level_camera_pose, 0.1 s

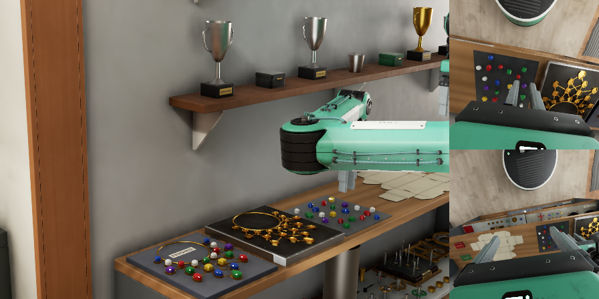R 584 362 1707, 0 100 0, -71 0 -71, 110. L 319 560 1662, 0 100 0, -71 0 -71, 22. Camera 671, 1 27 96, 100 -2 0
R646591677500600500429500429110 L580640665500600500429500429022

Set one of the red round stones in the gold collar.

R647590676500600500429500429110 L579649670500600500429500429022
